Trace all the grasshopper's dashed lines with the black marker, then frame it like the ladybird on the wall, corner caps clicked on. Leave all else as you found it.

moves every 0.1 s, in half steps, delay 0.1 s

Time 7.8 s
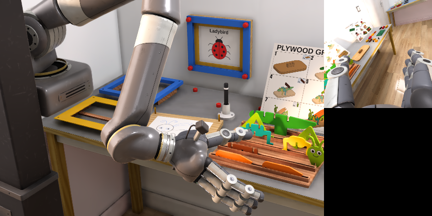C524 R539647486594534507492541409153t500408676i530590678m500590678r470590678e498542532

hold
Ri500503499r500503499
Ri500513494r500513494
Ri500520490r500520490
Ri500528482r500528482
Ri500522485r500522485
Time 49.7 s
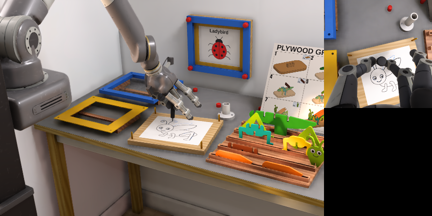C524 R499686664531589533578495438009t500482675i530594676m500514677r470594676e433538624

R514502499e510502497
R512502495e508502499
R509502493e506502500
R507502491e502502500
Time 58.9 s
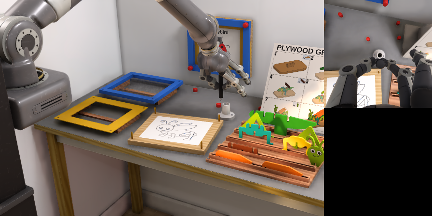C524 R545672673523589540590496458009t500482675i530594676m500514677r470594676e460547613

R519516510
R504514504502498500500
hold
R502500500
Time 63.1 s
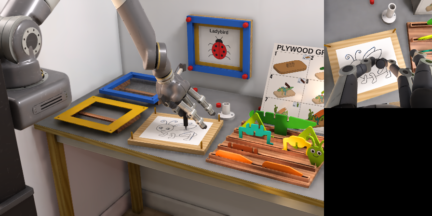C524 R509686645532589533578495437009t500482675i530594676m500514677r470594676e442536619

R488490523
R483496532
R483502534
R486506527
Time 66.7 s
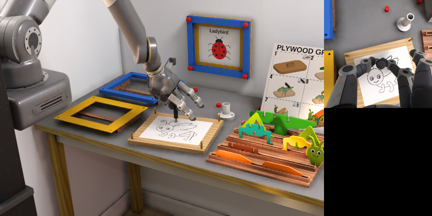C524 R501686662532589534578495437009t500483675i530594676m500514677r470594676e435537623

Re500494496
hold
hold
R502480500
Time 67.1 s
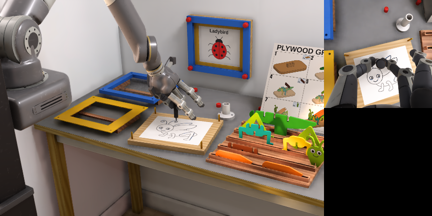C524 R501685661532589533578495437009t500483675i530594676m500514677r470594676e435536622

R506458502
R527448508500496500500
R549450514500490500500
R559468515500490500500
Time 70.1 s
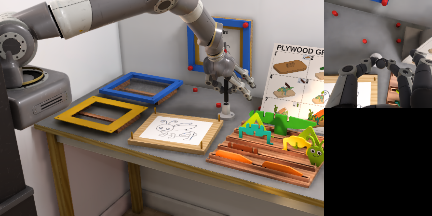C524 R549680676523589540591494460009t500483675i530594676m500514677r470594676e493566576

R500538500
R502532500
R500522498
R500510500
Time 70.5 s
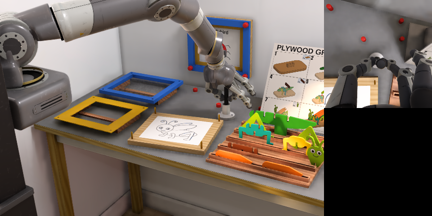C524 R549687676523589540591494460009t500483675i530594676m500514677r470594676e493571577

hold
hold
hold
hold
hold
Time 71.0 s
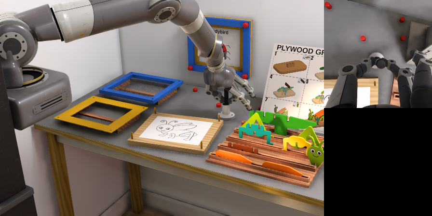C524 R549688676523588540591494460009t500483675i530594676m500514677r470594676e493571577

R500500498
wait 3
Rt500515494i500500501m500478490r500500501
Rt500498503i500499501m500494500r500499501
Rt500464510i500497502m500525509r500497502
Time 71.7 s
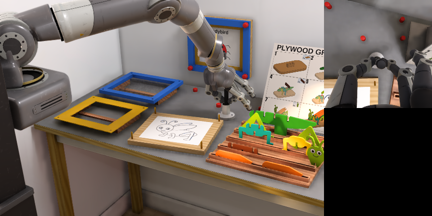C524 R549688676523588540591494460009t500482675i530595676m500515677r470595676e493571577

Rt500438505i500496502m500556506r500496502
R500500500t500434498m500561502
Rm500543497
Rt500474492m500525494
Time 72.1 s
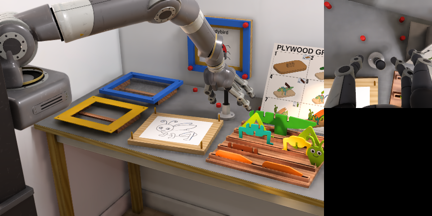C524 R549688676523588540591494460102t500434684i530591678m500559686r470591678e493571577

Rt500490496m500518494
Rt500494498
Rt500496498m500508497
hold
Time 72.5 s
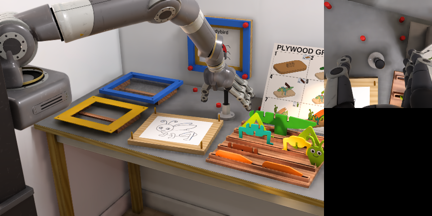C524 R549688676523588540591494460153t500411677i530591678m500587679r470591678e493571577

R498488496t500507499i500491500m500492500r500491500
R493470491t500511500i500488500m500488500r500488500
R486446481t500512500i500489500m500489500r500489500
R480424474500498500500t500509499i500490499m500490499r500490499
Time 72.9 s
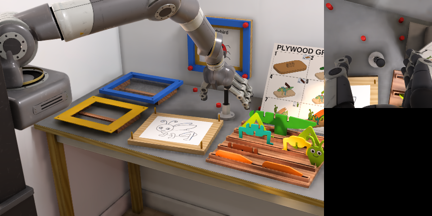C524 R548684674524588540591494460140t500417676i530581679m500580679r470581679e493564574

R461420471498492500500t500507499i500489499m500489499r500489499
R434434475492484501500t500506500i500489500m500489500r500489500
R410460483488474499500t500506500i500488500m500488500r500488500
R395486493488468499500t500507500i500488500m500487500r500488500e480450498
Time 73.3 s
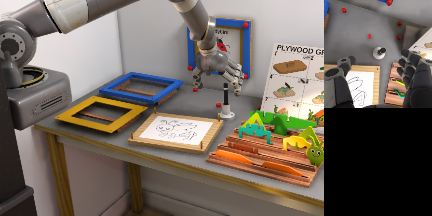C524 R537668669521589539594492468119t500425676i530568678m500567678r470568678e490547568

R389504497488466499500t500508500i500488500m500488500r500488500e483466509
R390508499486466499500t500509500i500488500m500488500r500488500e485476511
R390508501486464499500t500509500i500488500m500488500r500488500e485480515
R388510501486464499500t500510500i500488500m500488500r500488500e486484519
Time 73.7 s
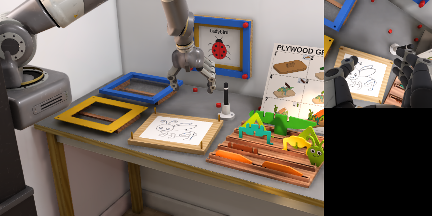C524 R516669668514592536599488490099t500432676i530555678m500555678r470555678e486541570

R390510501486466499500t500510500i500488500m500488500r500488500
R390512499486466499500t500511500i500488500m500488500r500488500
R390514499486466499500t500511500i500488500m500488500r500488500
R390516501486466499500t500511500i500488500m500488500r500488500
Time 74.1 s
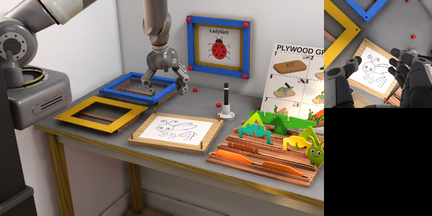C524 R492671667507595529598487517075t500443676i530541678m500541678r470541678e482537575

R392518501488466499500t500511500i500489500m500490500r500489500
R394520499488466499500t500512500i500495500m500495500r500495500
R394520499486466499500t500512500i500496500m500496500r500496500
R392522501486466497500t500513500m500498500
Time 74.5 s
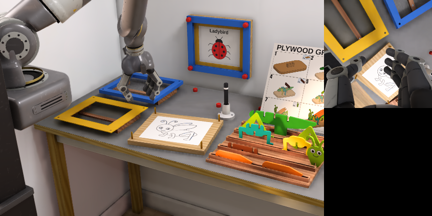C524 R468675667502598521589489543050t500455676i530529678m500528678r470529678e478537584

R392524501488468497500t500513499i500498500r500498500
R392526501488468499500t500506498i500496499m500496499r500496499
R394526499486466499500t500504500i500499500m500499500r500499500
R398524498488468499500t500505499i500498500m500498500r500498500
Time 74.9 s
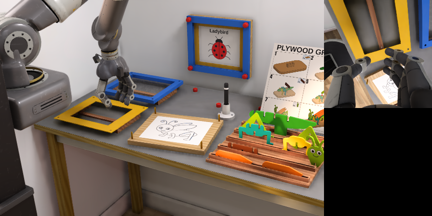C524 R444680667500599512575492565035t500468676i530527678m500526678r470527678e472540596

R404522500490472499500t500512497i500495499m500495499r500495499
R418518501490476499500t500501500i500499500m500501500r500499500
R438514501492480499500t500499501i500502500r500502500
R458510499494486498500m500504501
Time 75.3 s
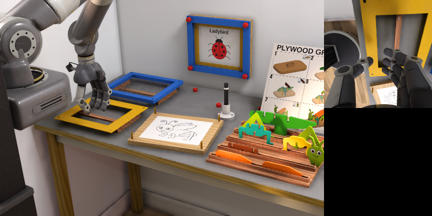C524 R421685666500600502557498582026t500475674i530523677m500523677r470523677e463546610

R474506500498492500500
hold
hold
hold
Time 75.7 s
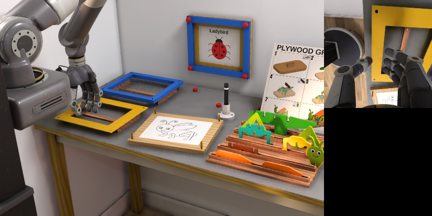C524 R416687666500600501553499585031t500472676i530526678m500526678r470526678e461547612

hold
hold
hold
R500518498
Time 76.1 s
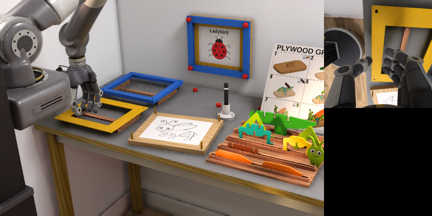C524 R417687666500600501553499585032t500472676i530526678m500526678r470526678e461547612

R498536498
R496542500
R498534502t500504500i500496500m500496500r500496500
R500520500t500505500m500495500
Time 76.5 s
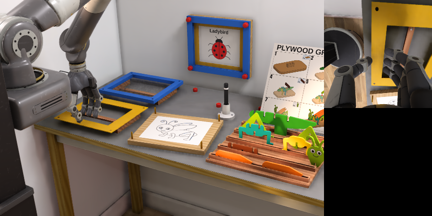C524 R416693666500600500553500585032t500472676i530526678m500526678r470526678e461552615

Ri500496500m500495500r500496500
R500502500t500505500i500496500m500495500r500496500
R500500500t500505500i500496500m500495500r500496500
Rt500505500i500496500m500495500r500496500
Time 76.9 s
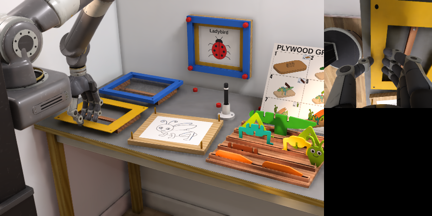C524 R416696666500600501553500585022t500476676i530522678m500521678r470522678e460554616

Rt500505500i500496500m500499500r500496500
Rt500500499i500496500r500496500
Rt500505498i500498499m500496498r500498499
Rt500514494i500493497m500491497r500493497
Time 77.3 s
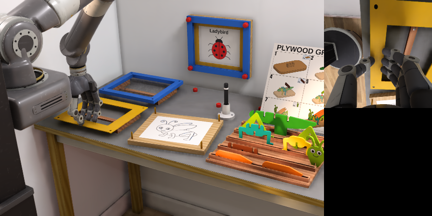C524 R416695666500600501553499585018t500478676i530519678m500519678r470519678e460553616

Rt500524490i500489496m500487496r500489496
Rt500527488i500487495m500485495r500487495
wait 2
R500484498
R504466498
R517450491500498500500
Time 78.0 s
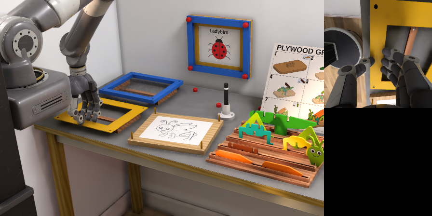C524 R416693666500600501553500585017t500479676i530519678m500519678r470519678e461551614

R537446481
R559464465498496500500
R579484455498494500500
R588494451500494500500
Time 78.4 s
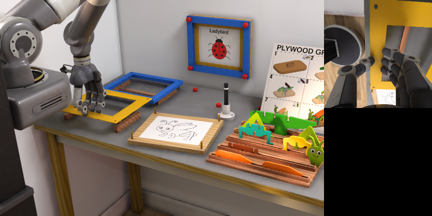C524 R426684660500600500551500586017t500479676i530519678m500519678r470519678e468543603

R590496448500494500500
R588498449500494500500
R588498451500494500500
R588498451500496500500e542500426
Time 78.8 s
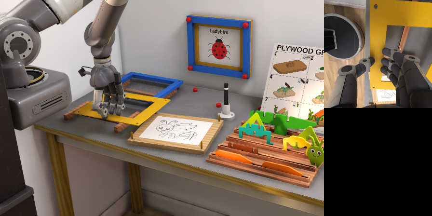C524 R443684651500600500547500588017t500479676i530519678m500519678r470519678e476542592

R588498451500496500500
R588498449500494498500
R588498451500494498500
R586498451500494500500
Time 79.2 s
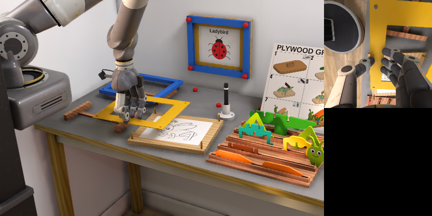C524 R463683640500600501543500590017t500479676i530519678m500519678r470519678e484541576

R586498451500494500500
R579498455
R569498462500496498500
R558500467500496498500
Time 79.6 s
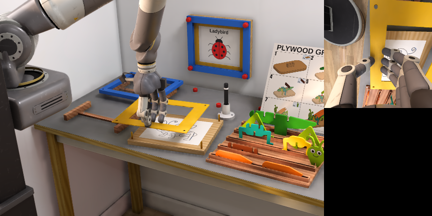C524 R481683629499600501539500592017t500479676i530519678m500519678r470519678e489542561

R546504472
R531510483500498500500
R517516493
R506512498
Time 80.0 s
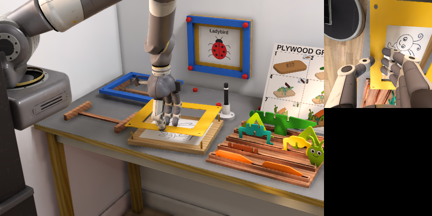C524 R492684623499600501537500593017t500479676i530519678m500519678r470519678e491544553

hold
hold
hold
R500512502
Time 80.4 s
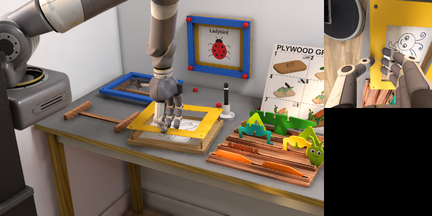C524 R493685623500600501537500593017t500479676i530519678m500519678r470519678e492546553

R500524502502500498500
R500526500
R498522500
R500520500e508522499
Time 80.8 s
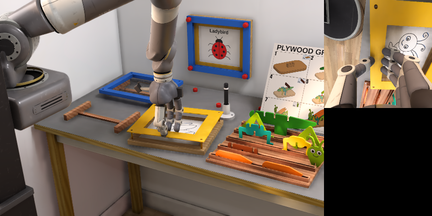C524 R493690623500600501537499593017t500479676i530519678m500519678r470519678e493549555

R500522500e508522499
R500524498e506520503
R500522500e504516506
R500514500e502510504
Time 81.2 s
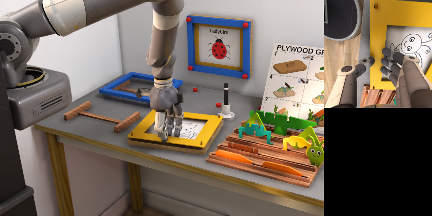C524 R493694623500600501537499593017t500479676i530519678m500519678r470519678e494553556

Re500502502
hold
hold
R500500500t500526488i500487495r500487495
R500502500t500518492i500493497m500491496r500493497
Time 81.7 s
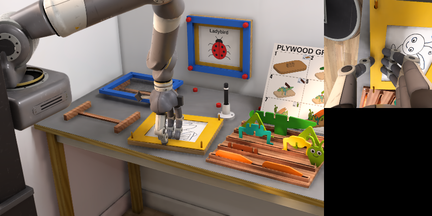C524 R493696623500600501537499593017t500479676i530519678m500519678r470519678e494554556

Rt500502498i500503499m500502499r500503499
R500496500t500491500i500510500m500510500r500510500
R500480500t500488500i500511500m500511500r500511500
R497462506t500487501
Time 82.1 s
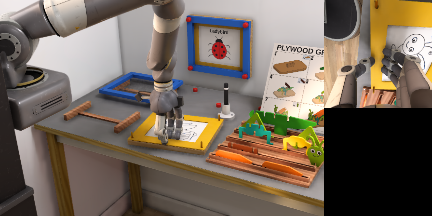C524 R493696623500600501537499593019t500479675i530522678m500522678r470522678e494554556

R488454527502502500500t500493500i500504500m500504500r500504500
R478456552504502498500t500498500i500501500r500501500
R468476575506502498500
R463494589508504497500
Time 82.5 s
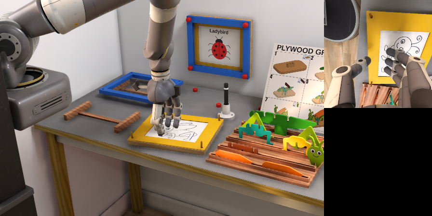C524 R490687629501600503538497593039t500468676i530530678m500530678r470530678e492548558

R462502595508506495500
R462500595508506495500
R460500596510504495500
R462502595510504495500
